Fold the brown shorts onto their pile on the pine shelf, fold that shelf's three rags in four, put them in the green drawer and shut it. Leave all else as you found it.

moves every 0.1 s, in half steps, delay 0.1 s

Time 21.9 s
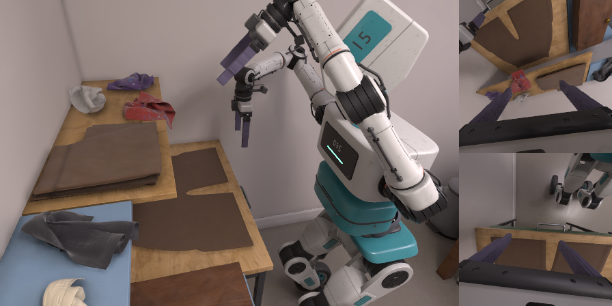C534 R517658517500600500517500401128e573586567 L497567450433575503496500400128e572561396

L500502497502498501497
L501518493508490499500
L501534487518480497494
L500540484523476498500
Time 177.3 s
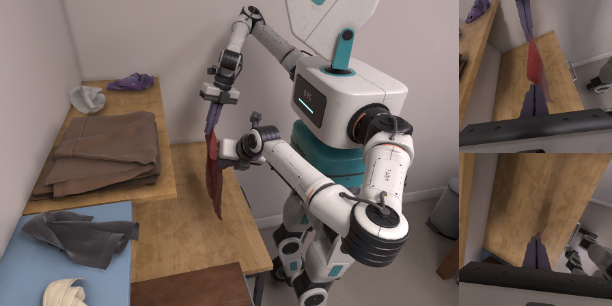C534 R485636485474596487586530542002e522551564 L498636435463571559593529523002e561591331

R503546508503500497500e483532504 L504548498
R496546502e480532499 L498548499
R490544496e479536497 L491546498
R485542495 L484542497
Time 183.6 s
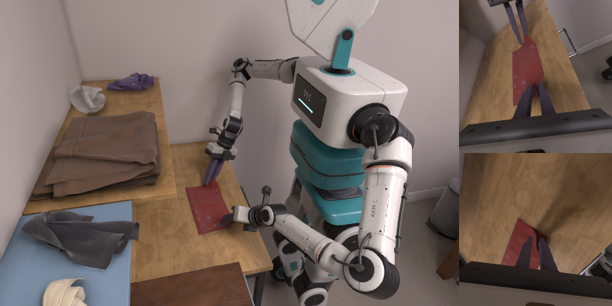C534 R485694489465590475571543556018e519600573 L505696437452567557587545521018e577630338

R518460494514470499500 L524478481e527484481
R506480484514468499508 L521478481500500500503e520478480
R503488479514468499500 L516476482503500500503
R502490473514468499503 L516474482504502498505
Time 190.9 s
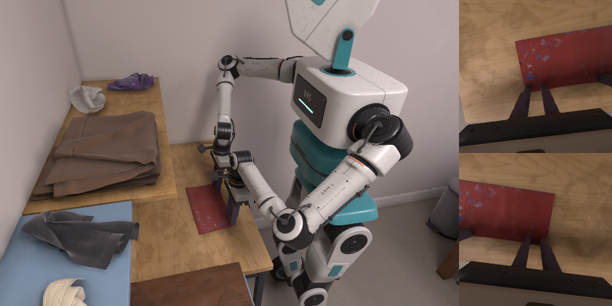C534 R492703488491599496471501596018e504594554 L507703443490599498470499596018e543638375

R502500494496500499495 L499500507506500502495
R501500493493500499500 L498500506506500502500
R501500493491500498496 L498500506509500502496
R502500494491500498500 L499500507509500502500
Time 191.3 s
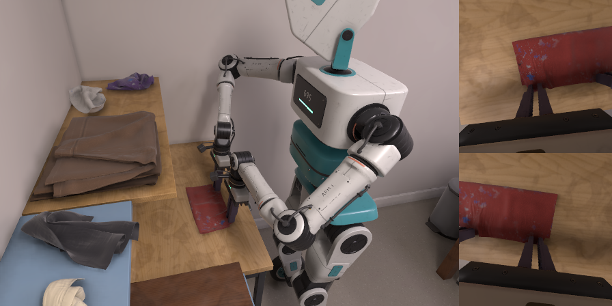C534 R493703487492599491471506595007e505595556 L506703444489599502471494595006e545639373

R502500494491500498495 L499500507509500502494
R502502494490500496500 L498500506510500504500
R501502496488500495500 L497500503512500505500
hold
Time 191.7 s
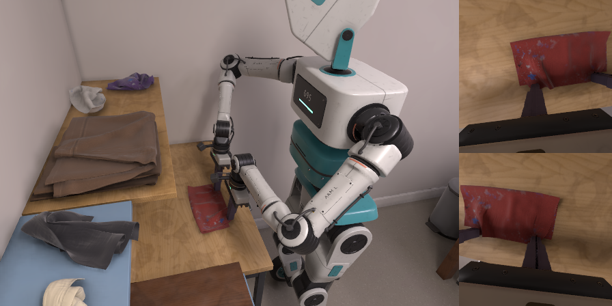C534 R493703485494599484471513595002e507595559 L506703445486599510471486595000e547640370

L500500500
hold
hold
hold
R500500500490500496500 L501500496496500499512
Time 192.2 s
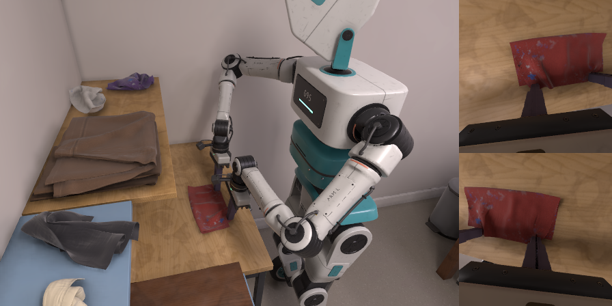C534 R493703485495598482471515594002e508595559 L506703445486598512471484594000e548640370

R500496500483500496500e518492529 L502500491490500496524
R500496503487500497500 L502500489485500495500
R500498500 L503500487485500495536
L505500485490500496500
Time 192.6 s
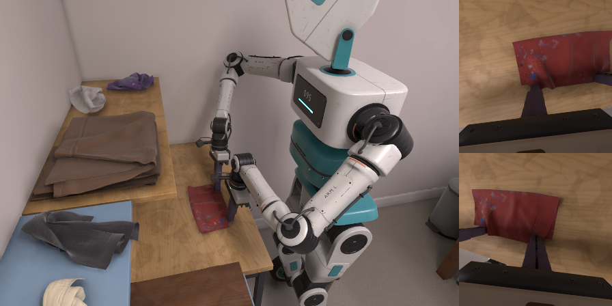C534 R493702486497597474471524593002e510594563 L507703443488599503471494595018e545639373

L503500487493500496500
L502502491494500498500
hold
L500500500
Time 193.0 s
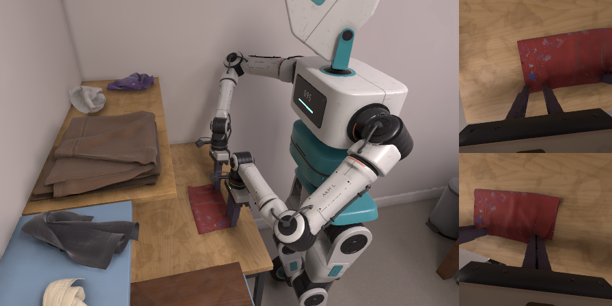C534 R493702485497597474471524593002e510594563 L507703441490599499471498596036e544638373

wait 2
L499502502498500496500
L499502502497500492495
L497502503
L497502503500500497490
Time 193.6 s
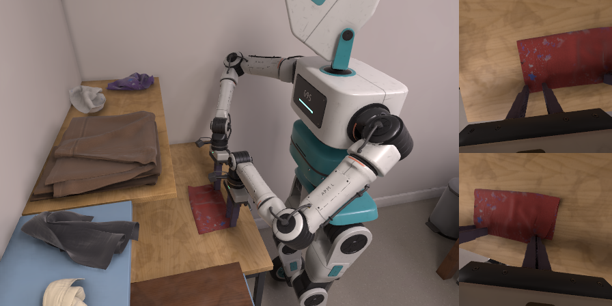C534 R493702485497597474471524593002e510594563 L507703442494600497471501596036e543638375

hold
L499502504500500500490
L499502504500500500494
L499500504500500500490
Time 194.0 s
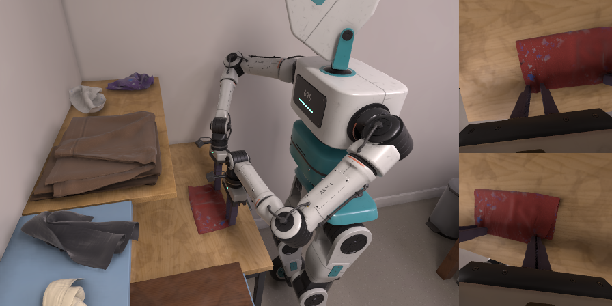C534 R493702485497597474471524593002e510594563 L507703442494600497471501596020e542638376

hold
L500502503499500502494
L499502504
L499500504500500500497
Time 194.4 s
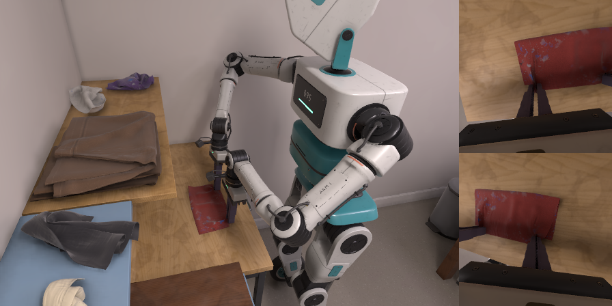C534 R493702485497597474471524593002e510594563 L507703443494600497470501596010e542638377

L499502504
L500502503500500500504
hold
hold
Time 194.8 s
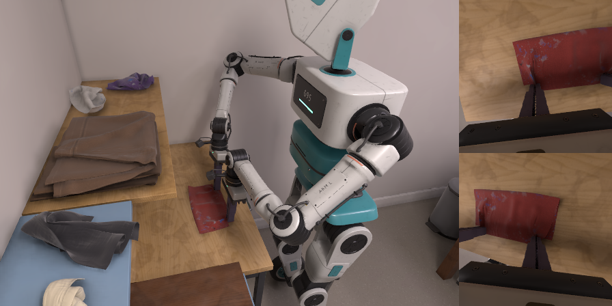C534 R493702485497597474471524593002e510594563 L506703444494600497470501596003e542638378

L500502500500500500495
hold
L499500502
hold
hold
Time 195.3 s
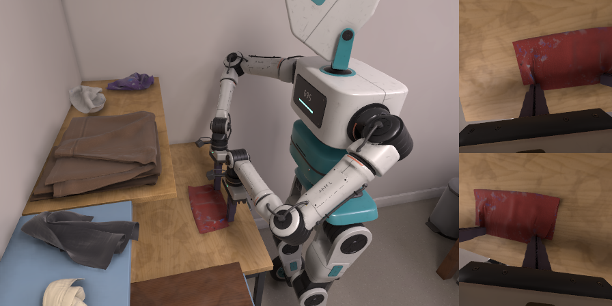C534 R493702485497597474471524593002e510594563 L506703444494600497470501596002e542638378

hold
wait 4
R491480498499502504500 L493480496503500505500
R483460498499502507500 L485458495505500512500
R479452497501502508500 L481452494505500515500
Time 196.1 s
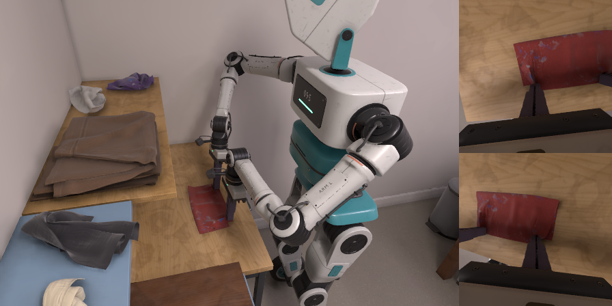C534 R491698485494596474471523593002e511593565 L505698443489599499470498596002e542637375

R477456496501502508500 L478454494505500515500
R471458496499502510500 L473456492504500514500
R467458495501502511500 L471458491505498512500
R464460495502502510500 L468460491505498512500
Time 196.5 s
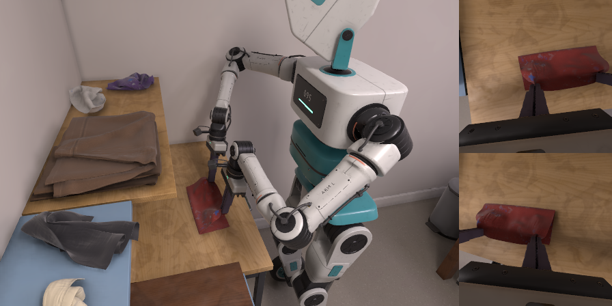C534 R485688484486596474471521593002e512589566 L499689442479598503470491595002e541634371

R464462493502502510500 L463462491504500511500
R460468491501502511500e494480492 L458466490501500511500
R458474493501502511500 L458472490501498511500
R457478492499502510500 L457476489501498511500
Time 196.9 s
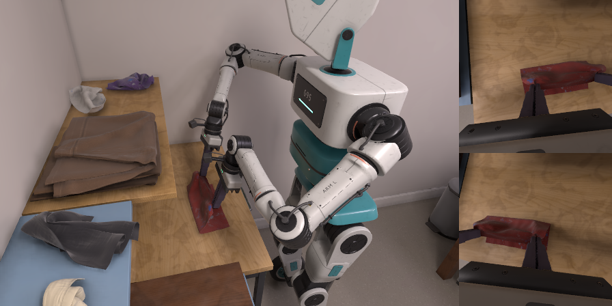C534 R478681483479595476471518594002e511586565 L492682440471596504471487595002e540631369

R454480489498502509500 L455480488499498510500
R451484486496502507500 L452484488499500507500
R451488486498502506500 L453486491499500507500
R470494492499500504500 L471492494
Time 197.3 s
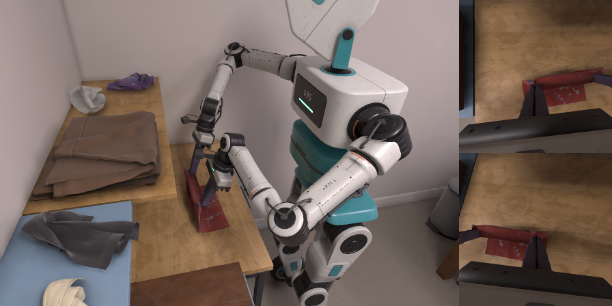C534 R466677480473593474471518594002e509585562 L480677437465593503471486595002e538627369

L490498496
hold
hold
hold
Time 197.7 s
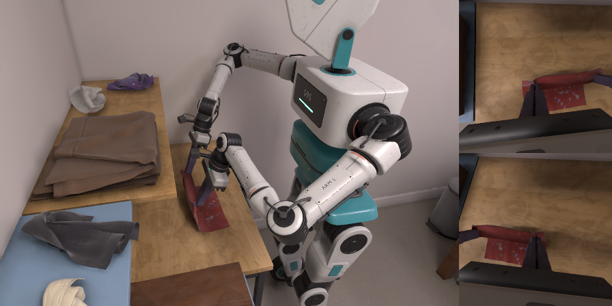C534 R465677480472593474471517594002e509585562 L479677437464593503471486595002e537627369

R500500500
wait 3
R517510504501500496500 L517510504501500496500
R532520509504498493500 L535520509501500493500
R538524512502498491500 L539526510502502491500
R537526509502498491500e502502501 L537528509504502490500
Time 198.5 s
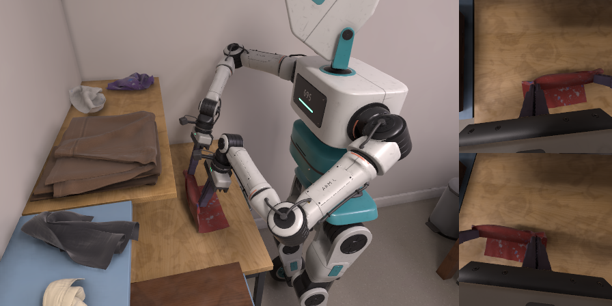C534 R469680481475594475471517594002e509586563 L484680438467594504471486595002e539629369

R536528507502498491500 L535528509504502490500
R533526508502500491500 L535530509502502491500
R532530509502500491500 L535532509502502491500
R530532508502498491500 L532534509502500491500
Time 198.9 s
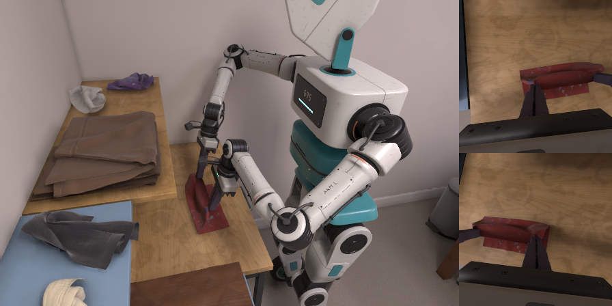C534 R477686483482596477471518594002e509588563 L491686440474596506471486595002e542632368

R529532506502498491500 L527534508504500493500
R527534505504498493500 L526534507502502491500
R527536505504498493500 L523534504498502490500
R524536505507500492500 L519534506494500489500
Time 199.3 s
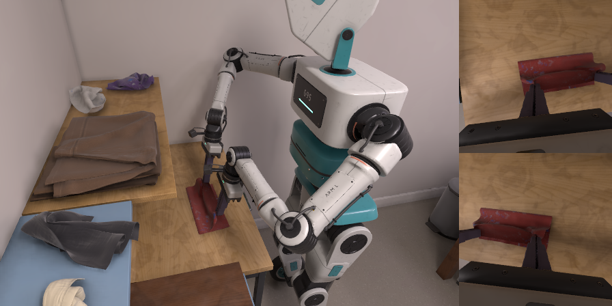C534 R484693484488597479471517594002e509591562 L498694441480598508471487595002e544635369

R522536506507500492500 L516534506492500488500
R519536503507498492500e487510478 L513530503494502489500
R511522502505498494500 L507518501495502493500
R503506500 L503506500
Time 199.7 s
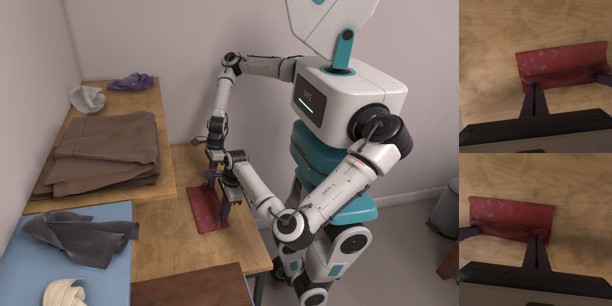C534 R488701485494598483471514595002e506593557 L501701442488599503471494596002e543637374

L500502500
R500500500
R500500500500500500524 L500500500500500500524
R499498504 L501498493
R496494510 L503496487
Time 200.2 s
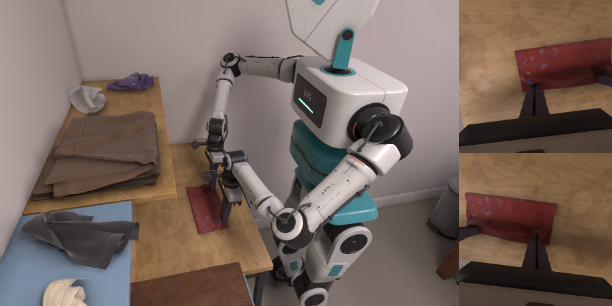C534 R488701485495599484471514595002e506593558 L501701442489599502471495596002e543637374

R498496509 L502496489
R500494503 L502494494
R502476501 L505468491
R500458500 L510442485502500501500
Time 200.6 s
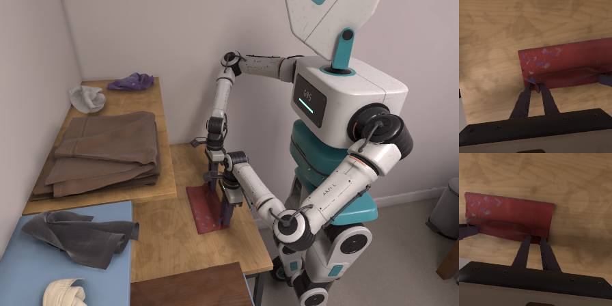C534 R488699487495599484471514595026e507592559 L502699440489599502471495596026e543636371

R498462496502500501500 L517440478506506505500
R498476490504500501507 L519450472512514510505
R494486476506500500500 L523460464516516512500
R490492462507500501512 L528466458516516512507
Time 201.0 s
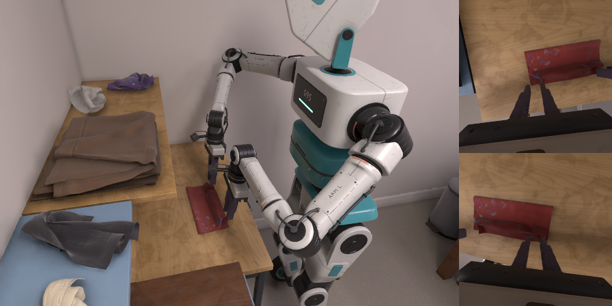C534 R487692485494599486471512595026e506589558 L505687435483598510478487597026e549632358

R488496453507500501500e469494441 L531470455516518512500
R488498447507500501516 L531472455515518513500
R488498447507500501500 L528468458515518510500
R491498450506500500504 L527466463515518510504
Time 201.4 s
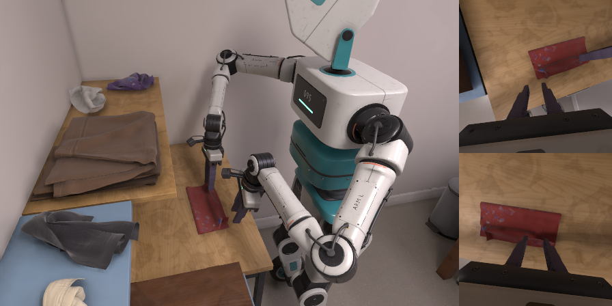C534 R485691475493599491471506595042e500589544 L512680425476594524493473596033e564626341

R491502455506500500500 L525466466515520510500
R494506458506500500504 L523466467516520509500
R496508456506500502500 L520464467516520509500
R496510459504500501500 L521466470515520507500
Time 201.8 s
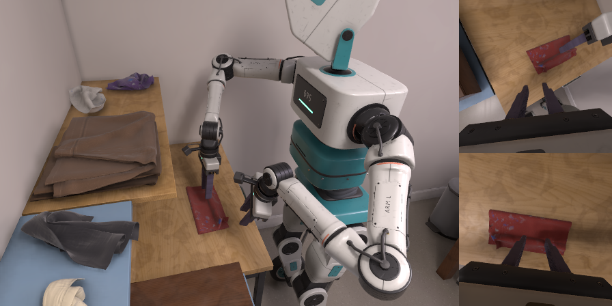C534 R483692465494600496471502596050e497590532 L517672417474588539509462592037e581615329

R498506475503500500500 L513478482509512505500
R499502492 L502492494504504501503
L499500502
hold
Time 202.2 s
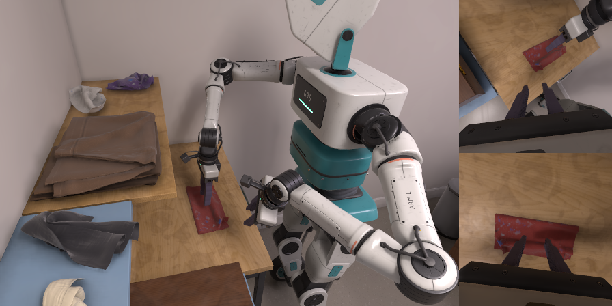C534 R483693460494600498471500596050e496591528 L520668414474585546518457589037e586610326

hold
hold
hold
hold
R497512500
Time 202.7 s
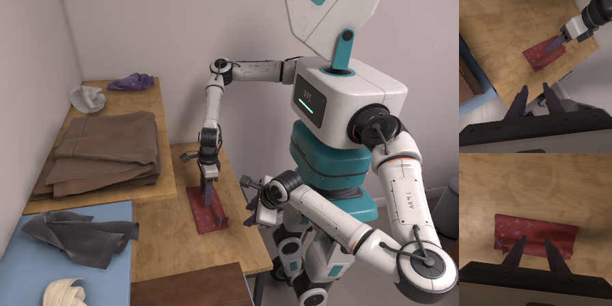C534 R483693460494600498471500596050e496591528 L520668414474585546517457589040e586611326

R497522500501500498504
R498530499501500496500
R496532499501500496506
R496530499
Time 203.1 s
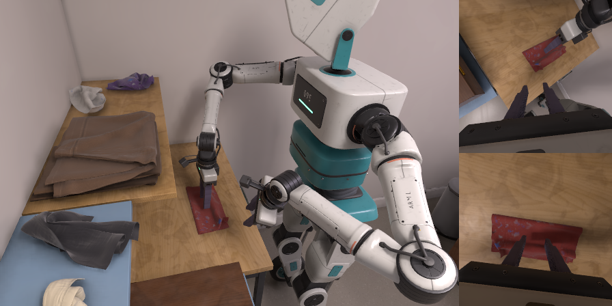C534 R482699460496600499471500596056e496596526 L520668414474585546517457589040e586611326

R497524500
R500514500
R498504499500500500500
hold
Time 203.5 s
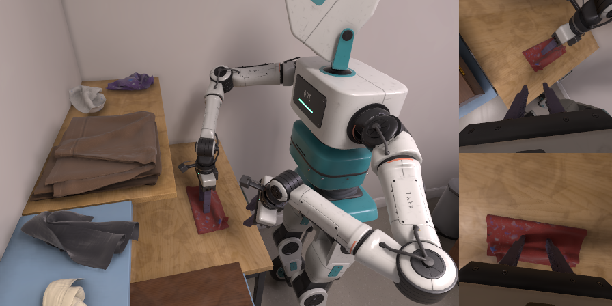C534 R482703460496600499471500596056e496598525 L519668414474585546517457589040e586611326

R500500500
R502500501500500500493
hold
hold
hold
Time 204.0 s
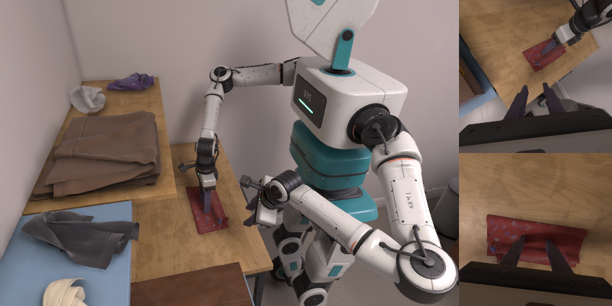C534 R482703460496600499471500596049e496598525 L520668414474585546517457589040e586611326

R498500499500500500493
hold
R500500500
R500500500500500500493
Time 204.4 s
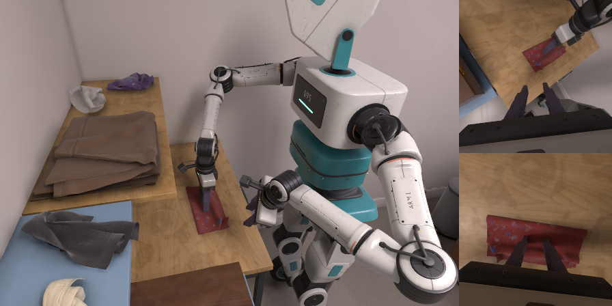C534 R481703460496600499471500596042e496598524 L519668414474585546517457589040e586611326

hold
R500500500500500500493
hold
R500500500500500500493
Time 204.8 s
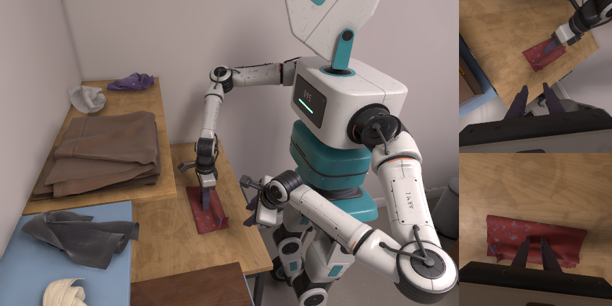C534 R481703460496600499471500596028e496598525 L520668414474585546517457589040e586611326

hold
R500500500500500500493
hold
R500500500500500500494
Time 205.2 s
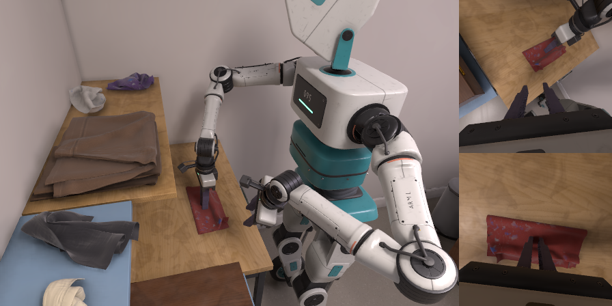C534 R481703460496600499471500596014e496598525 L520668414474585546517457589040e586611326

hold
R500500500500500500494
hold
hold
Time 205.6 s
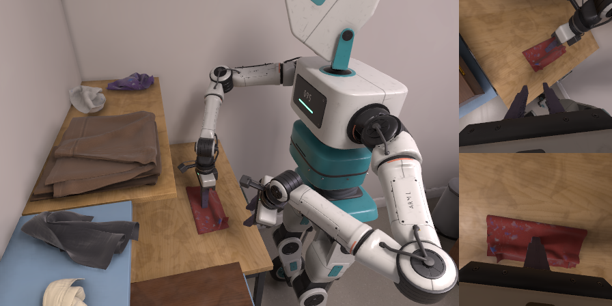C534 R482703460496600499471500596000e496598525 L520668414474585546517457589040e586611326

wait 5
R500496500500500500525
R500492500500500500540
R500494500500500500540
R500498500500500500540
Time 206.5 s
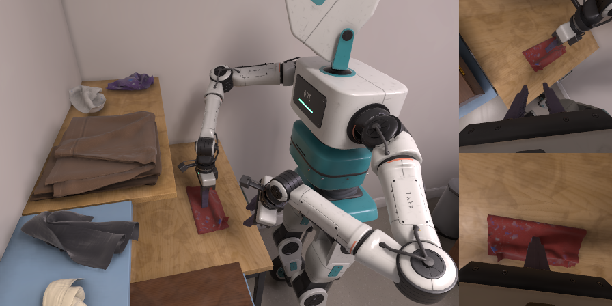C534 R482702460496600499471500596007e496597525 L520668414474585546517457589040e586611326

R500500500500500500540
R500500500500500500527
hold
hold
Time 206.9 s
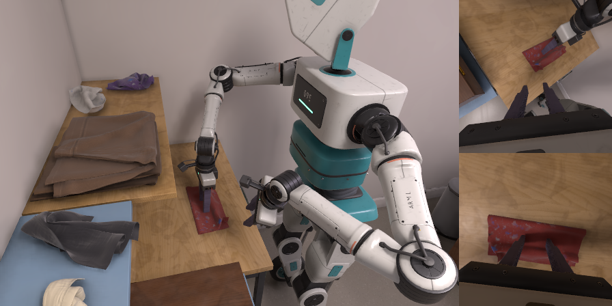C534 R482701460496600499471500596056e496597525 L520668414474585546517457589040e586611326

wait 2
R500506500500500497500
R500512500501500496500
R500510500
R500504500
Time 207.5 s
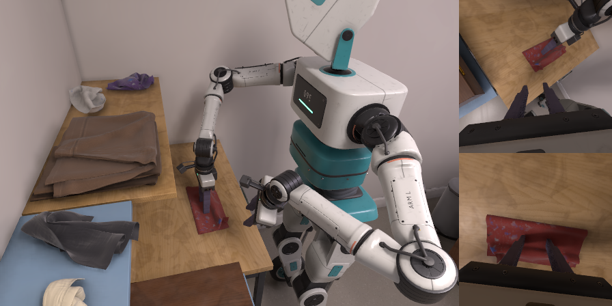C534 R481703460498600500471500596056e496598524 L519668414474585546517457589040e586611326

hold
hold
hold
R500502500500500500492
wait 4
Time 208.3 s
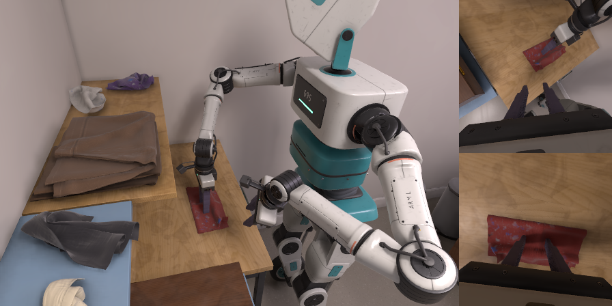C534 R482703460498600499471500596048e496598524 L520668414474585546517457589040e586611326

hold
R500502500500500500493
hold
hold
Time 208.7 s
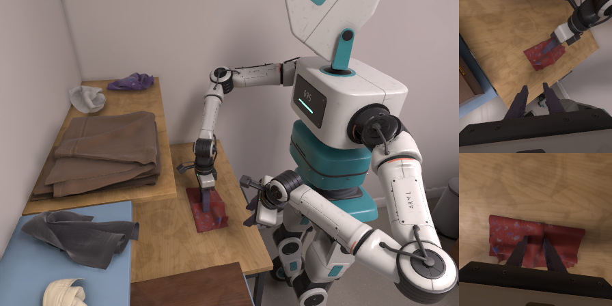C534 R482703460498600499471500596041e496598524 L520668414474585546517457589040e586611326

hold
R500502500500500500493
hold
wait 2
R500502500500500500493
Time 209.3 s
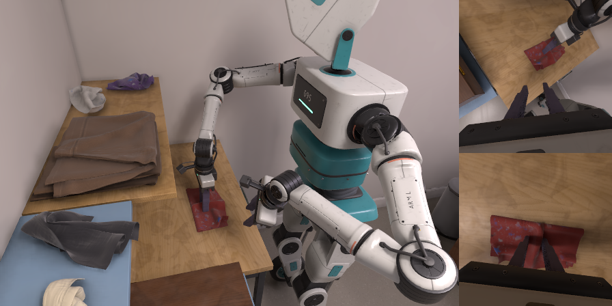C534 R481703460498600499471500596034e496598524 L520668414474585546517457589040e586611326

hold
hold
hold
R500502500500500500493
hold
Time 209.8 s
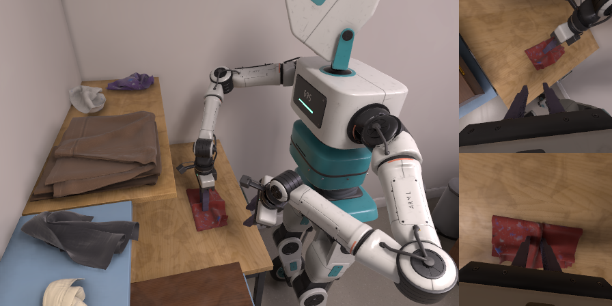C534 R481703460498600499471500596021e496598524 L520668414474585546517457589040e586611326

hold
hold
R500502500500500500493
hold
R500502500500500500494
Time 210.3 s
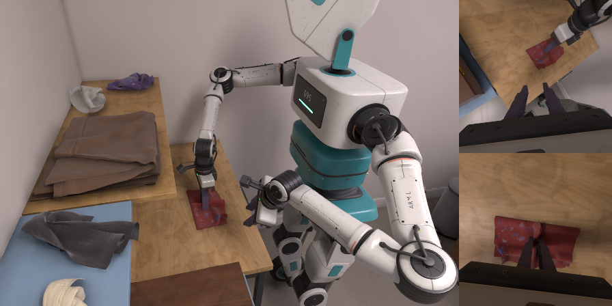C534 R481703460498600499471500596014e496598524 L520668414474585546517457589040e586611326

hold
R502502501500500500495
R502502501500500500495
hold
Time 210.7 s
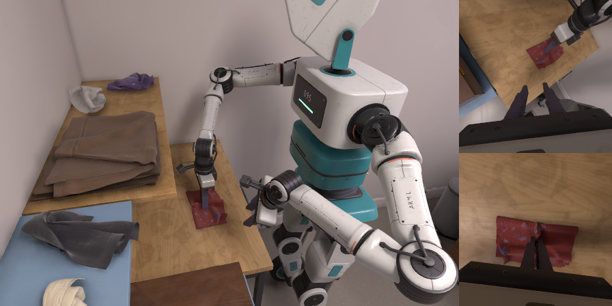C534 R482703460498600499471500596004e496598524 L520668414474585546517457589040e586611326

hold
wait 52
R500478500e497478500
R500452500e496464505
R499442502
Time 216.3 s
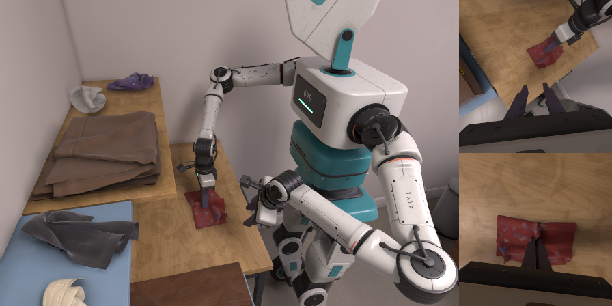C534 R482700460498600499471500596004e496594525 L519668414474585546517457589040e586610326

R503444503
R503442503
R503442505501500498500
R504442511
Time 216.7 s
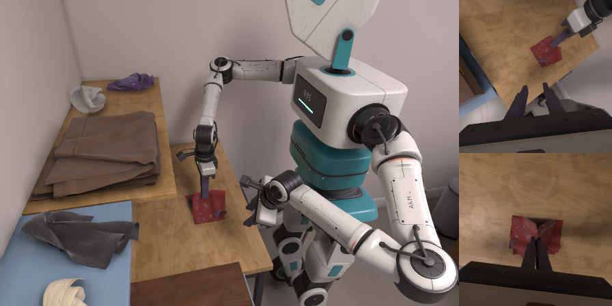C534 R482687460498600499471500596004e496587528 L519668414474585546517457589040e586610326

R506442518500502497500
R507446525
R509454529501502498500
R508466531504502498500
